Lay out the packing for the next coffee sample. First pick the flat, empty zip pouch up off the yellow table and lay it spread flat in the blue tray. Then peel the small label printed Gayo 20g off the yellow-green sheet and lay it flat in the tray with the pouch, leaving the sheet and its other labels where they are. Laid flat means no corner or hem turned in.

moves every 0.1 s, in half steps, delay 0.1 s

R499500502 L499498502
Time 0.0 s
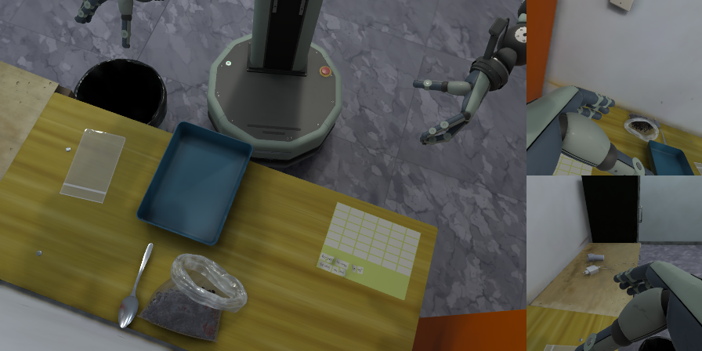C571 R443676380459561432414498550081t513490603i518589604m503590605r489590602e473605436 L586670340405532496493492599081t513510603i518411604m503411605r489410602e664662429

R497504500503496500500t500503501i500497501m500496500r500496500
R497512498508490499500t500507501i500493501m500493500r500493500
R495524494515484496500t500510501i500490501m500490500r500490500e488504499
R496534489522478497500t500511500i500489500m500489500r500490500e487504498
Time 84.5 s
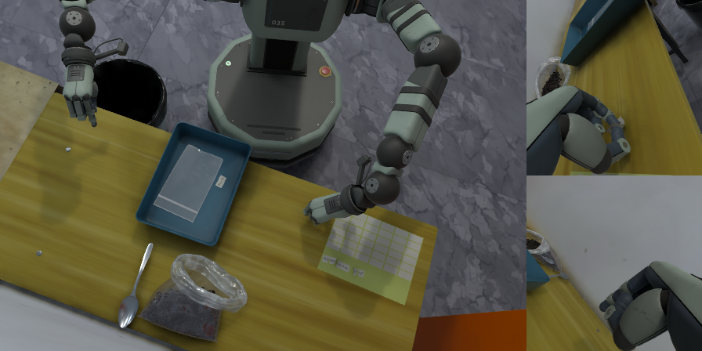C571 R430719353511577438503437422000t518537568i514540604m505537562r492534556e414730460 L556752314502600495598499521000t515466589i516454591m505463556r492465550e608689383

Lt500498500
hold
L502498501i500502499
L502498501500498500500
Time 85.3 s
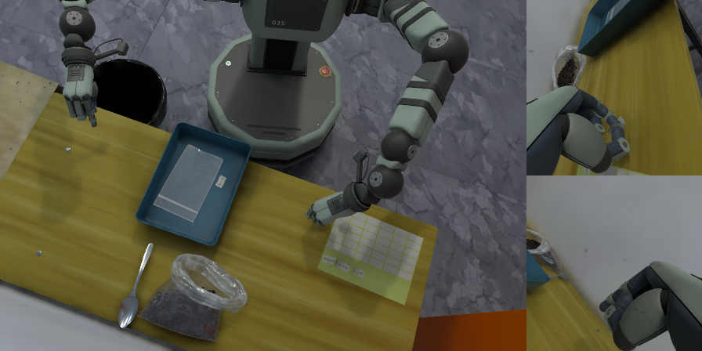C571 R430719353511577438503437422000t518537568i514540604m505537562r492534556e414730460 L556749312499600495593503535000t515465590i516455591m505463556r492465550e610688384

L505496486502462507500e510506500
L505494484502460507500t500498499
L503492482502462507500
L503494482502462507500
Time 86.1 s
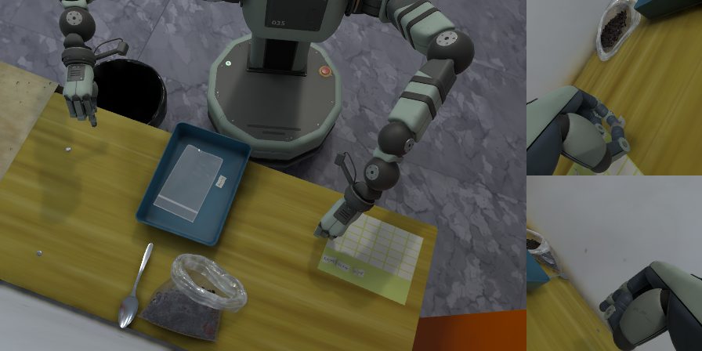C571 R430719353511577438503437422000t518537568i514540604m505537562r492534556e414730460 L557747305490599495560510579000t515465590i516455591m505463556r492465550e613689385

L505496484502462507500
L505496484501462506500
L505498484501462506500
L508498483502462507500
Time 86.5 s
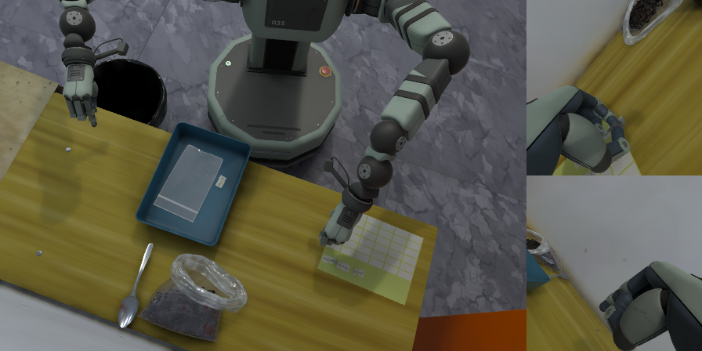C571 R430719353511577438503437422000t518537568i514540604m505537562r492534556e414730460 L557747301487599493535511593000t515465590i516455591m505463556r492465550e611689384

L508500483501462508500
L506500482500462507500
L506500482499462504500
L508500483499462504500
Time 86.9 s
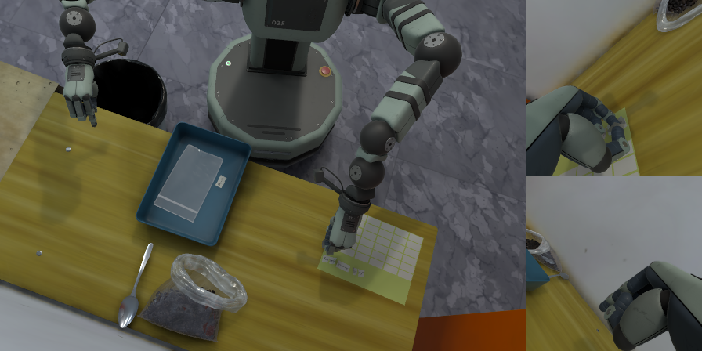C571 R430719353511577438503437422000t518537568i514540604m505537562r492534556e414730460 L559747296484598490507511599000t515465590i516455591m505463556r492465550e607689383

L508502483498462506500
L509504482498462506500e464518488
L509504482498462506500
L510504483499462504500
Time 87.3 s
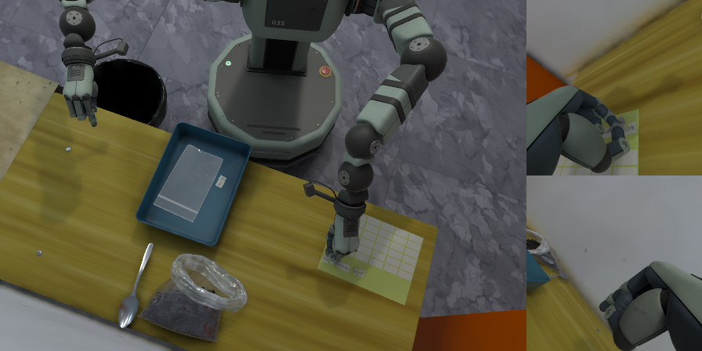C571 R430718353511577438503437422000t518537568i514540604m505537562r492534556e414729460 L560747292484597485479512597000t515465590i516455591m505463556r492465550e600691381

L510504483499460504500
L509506482498460506500
L510508480498462506500
L512508481499464504500
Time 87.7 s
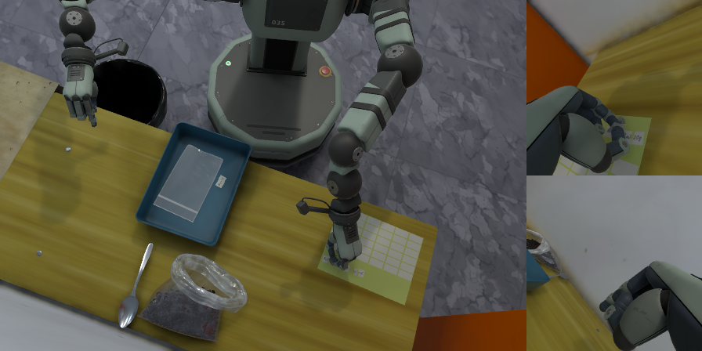C571 R430719353511577438503437422000t518537568i514540604m505537562r492534556e414729460 L562748288485597479452511587000t515465590i516455591m505463556r492465550e589695379

L510506487499470502500
L509508492499478502500e425552507
L508502493498482503500e436552509
L502496494498484503500e454540508
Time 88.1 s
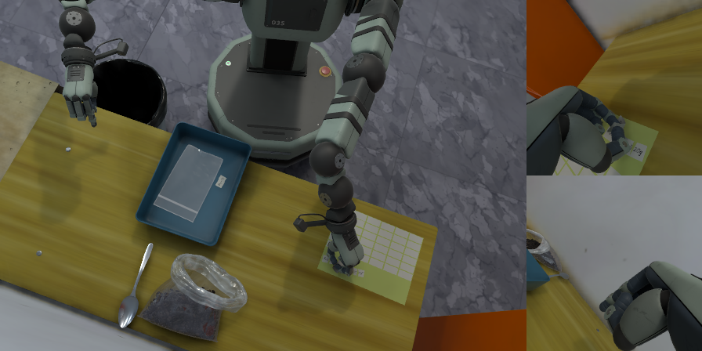C571 R430719353511577438503437422000t518537568i514540604m505537562r492534556e414729460 L564750284487596476435510576000t515465590i516455591m505463556r492465550e573704380

L504498495498484503500
L512502494499480502500
L512504491499478502500
L510504493500476503500
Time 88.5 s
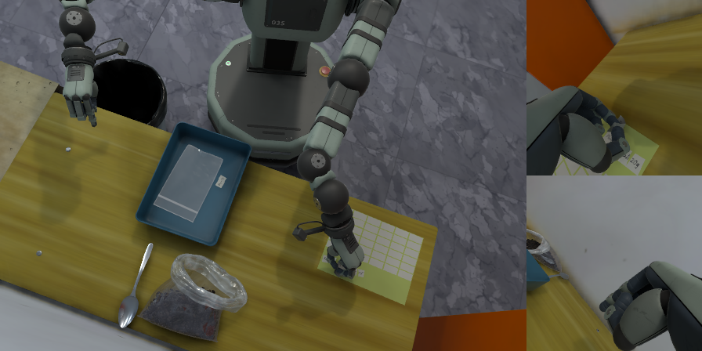C571 R430719353511577438503437422000t518537568i514540604m505537562r492534556e414729460 L564750282488595473426510566000t515465590i516455591m505463556r492465550e566711381

L509502492499478504500
L511502496499480502500
L510500500500488500500
hold
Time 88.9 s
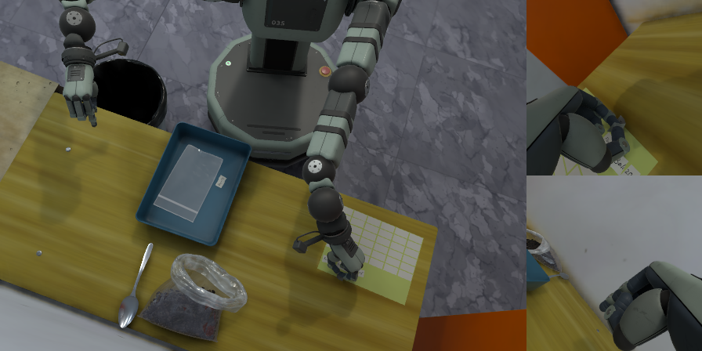C571 R430719353511577438503437422000t518537568i514540604m505537562r492534556e414729460 L565751280491595471417509555000t515465590i516455591m505463556r492465550e567716380

hold
L502498504499500502500
hold
hold
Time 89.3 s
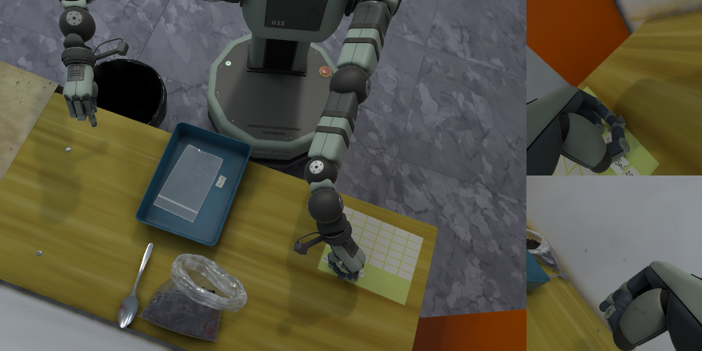C571 R430719353511577438503437422000t518537568i514540604m505537562r492534556e414729460 L565751280491595471416509554000t515465590i516455591m505463556r492465550e568716380

hold
hold
hold
L504498505
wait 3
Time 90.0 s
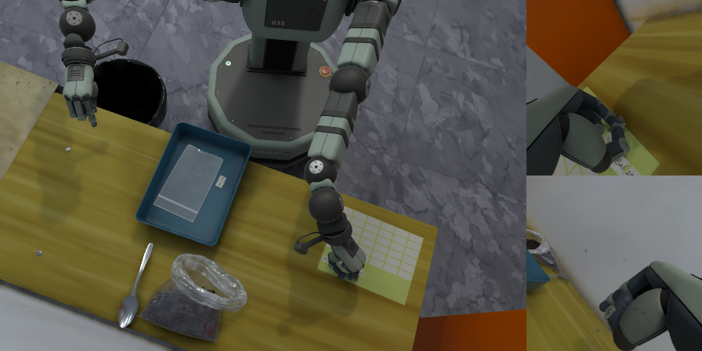C571 R430719353511577438503437422000t518537568i514540604m505537562r492534556e414729460 L565751280491595471417509554000t515465590i516455591m505463556r492465550e568716380

L501500508499494502500
L500504510496488505500
L500506510495488506500
L503506510496490505500
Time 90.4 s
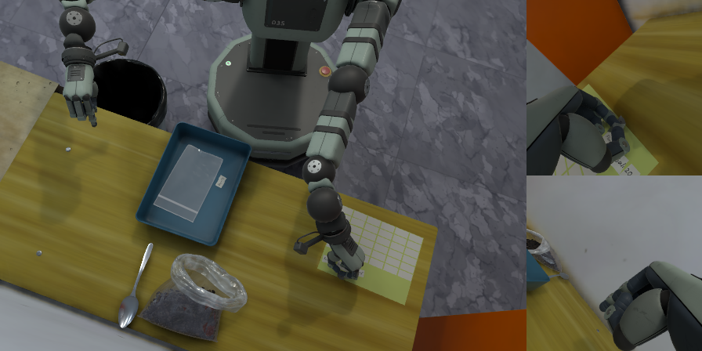C571 R430719353511577438503437422000t518537568i514540604m505537562r492534556e414729460 L565751281491595470414508551000t515465590i516455591m505463556r492465550e567716380

L502506507
L504508505
hold
L502502504
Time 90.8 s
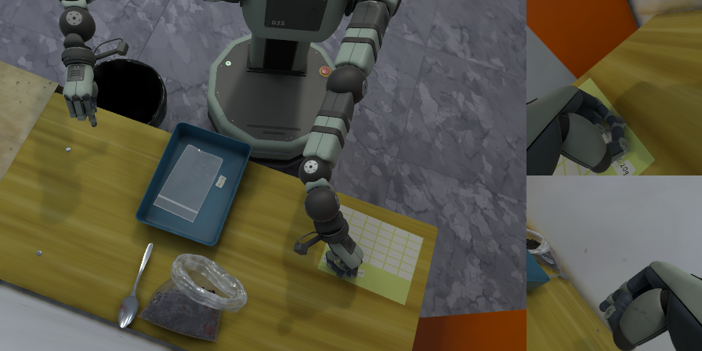C571 R430719353511577438503437422000t518537568i514540604m505537562r492534556e414729460 L565753281490594468412507547000t515465590i516455591m505463556r492465550e566717380

hold
hold
L504502505t501496498i501504498
L504504505t501494497i501506497
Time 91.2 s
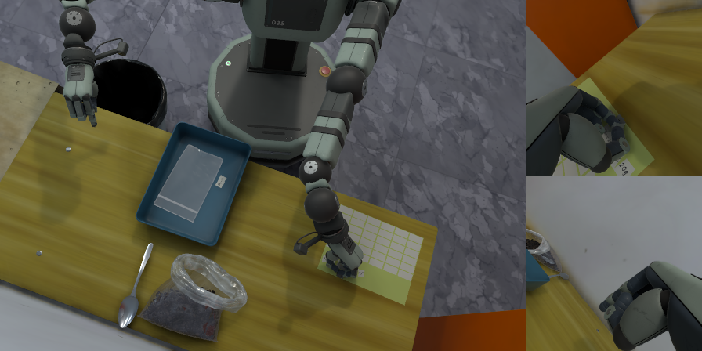C571 R430719353511577438503437422000t518537568i514540604m505537562r492534556e414729460 L565753281490594468412507547000t515465590i516455591m505463556r492465550e566717380

Lt501497498i501504498m500500502r500500501
Lt500501500i500499500r500501504
Lt500504501i500496501m500502504r500501505
Lt500505501i499496501m500502504r500501505
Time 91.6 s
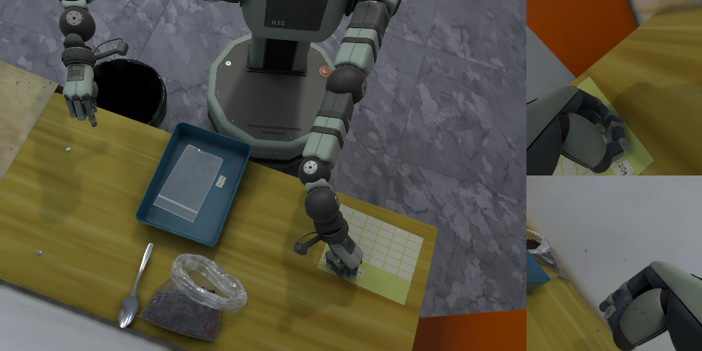C571 R430719353511577438503437422000t518537568i514540604m505537562r492534556e414729460 L565753281490594468412507547000t515466590i516455591m505463557r492465551e566717380

Li499496501m500501503
Lm500499503r500500501
Lt500503500i500497500m500499501
Li500498500m500499501
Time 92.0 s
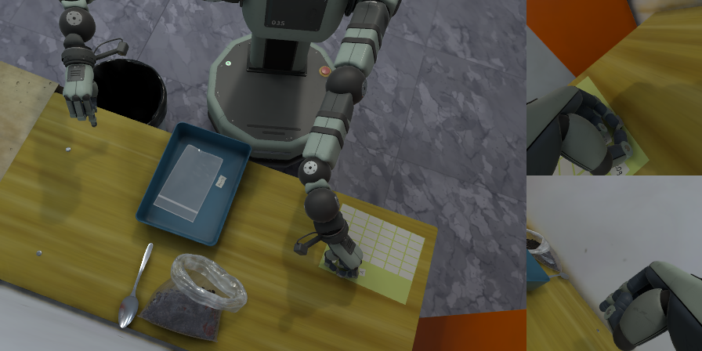C571 R430719353511577438503437422000t518537568i514540604m505537562r492534556e414729460 L565754281490594468412507547001t515470591i515450592m505464562r492466556e566717380

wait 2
Lt500502500i500498500
L502496504
L502490504
L504482505
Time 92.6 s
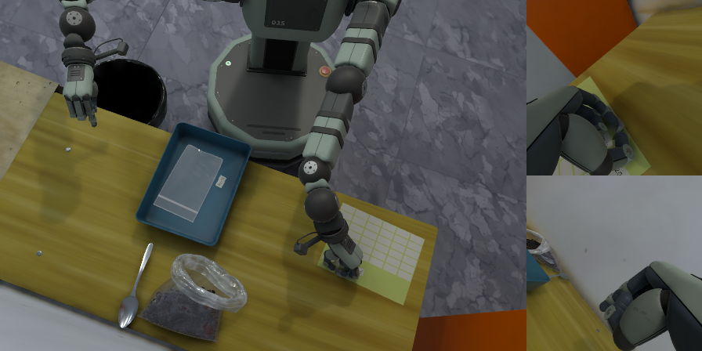C571 R430719353511577438503437422000t518537568i514540604m505537562r492534556e414729460 L565753281490594468412507547006t515474591i515447592m505464562r492466555e566717380

L504474508e500496500
L504468511t500502500i500499500
L505464516i499499500
L506464519
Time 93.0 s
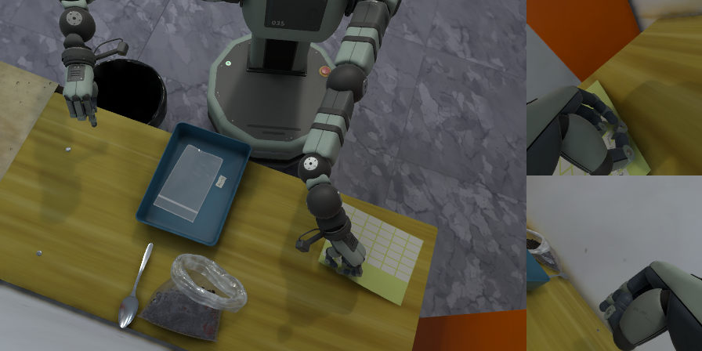C571 R430719353511577438503437422000t518537568i514540604m505537562r492534556e414730460 L565748282490594468412507547007t515475591i515446592m505464562r492466555e566716380

L505478516
hold
hold
hold
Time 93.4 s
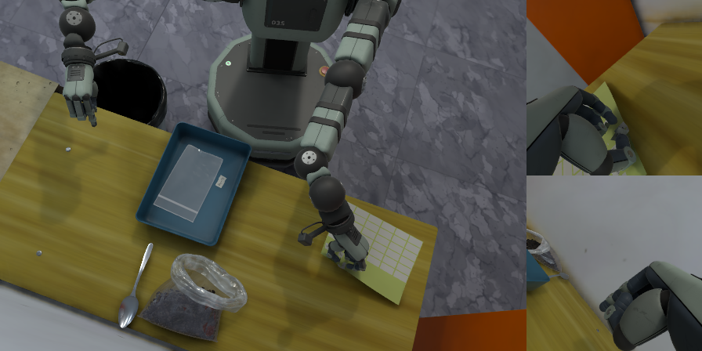C571 R430719353511577438503437422000t518537568i514540604m505537562r492534556e414730460 L566744284490594468412507547008t515476591i515446592m505464562r492466555e565713381

L502508501499500502500
L502518497497500500500
L504524491496500499500
L507524490
L508522493496500499500
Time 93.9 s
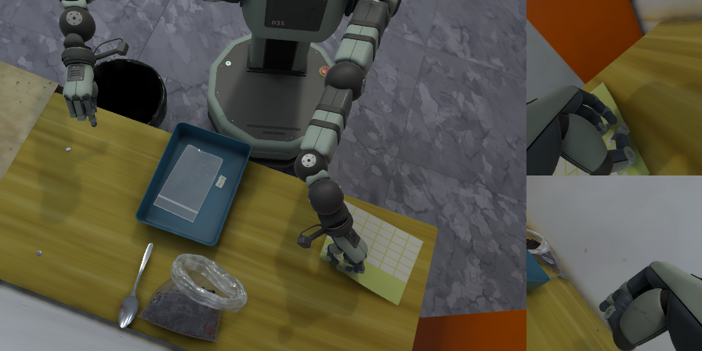C571 R430719353511577438503437422000t518537568i514540604m505537562r492534556e414730460 L566747283490594466412508547008t515476591i515446592m505464562r492466555e565715381

L506522495495500496500
L504518498497500498500
L506512499t500501500i500498500
L507506500t500503500i500497500
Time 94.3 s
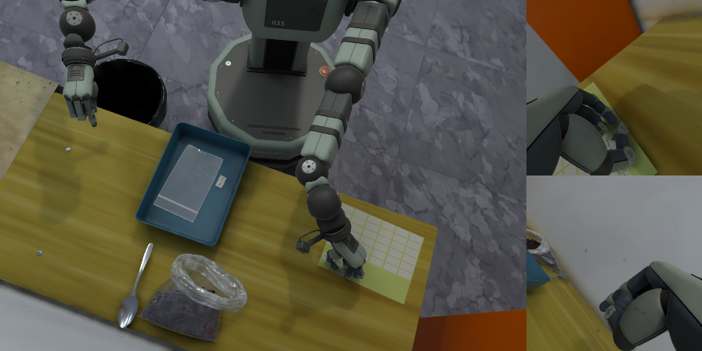C571 R430719353511577438503437422000t518537568i514540604m505537562r492534556e414730460 L567752281492593464412511547008t515476591i515446592m505464562r492466555e566718380

L509502502t500501500i500498500
L509498502500500503500t499504500i499496500
L509496502t500502500i500499500
L509496502502500504500t499505501i499496500
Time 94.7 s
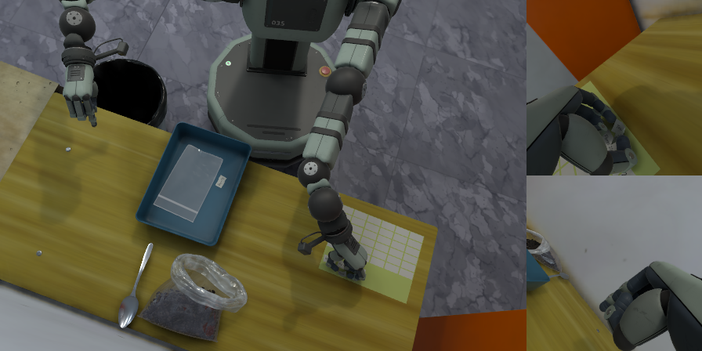C571 R430719353511577438503437422000t518537568i514540604m505537562r492534556e414730460 L568753280491593464412510547012t515478591i514443592m505464562r492466555e566718380

L507498500t500501500i500499500
L507496500t499504500i499496500
L509496502500500503500t500501500i500499500
L509498502502500504500t499504500i499496500
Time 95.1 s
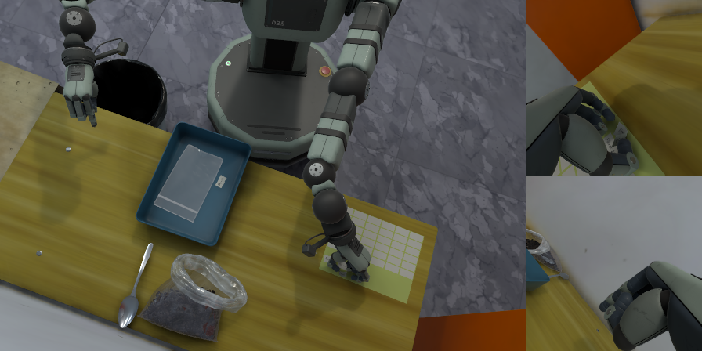C571 R430719353511577438503437422000t518537568i514540604m505537562r492534556e414730460 L569753279490593465412508547017t514481591i514440592m505464562r492466555e568718380

L509498502502500504500t498506500i499494500
Lt498506500
hold
Lt500502500
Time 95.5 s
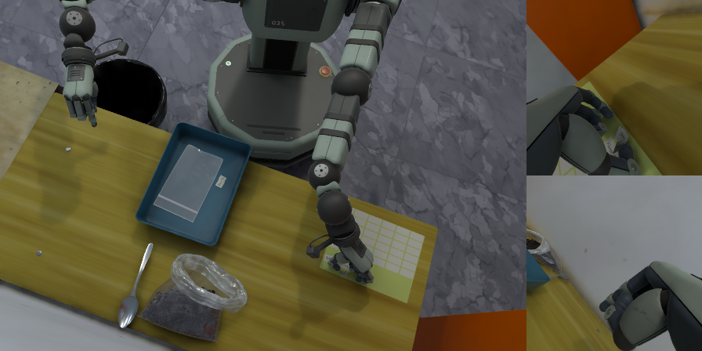C571 R430719353511577438503437422000t518537568i514540604m505537562r492534556e414730460 L570753279488593466412505547026t512487591i513434592m505464562r492466555e569717379

Lt501501500
hold
L502502504502500507500
L502504504506500512500
L505502504508500513500
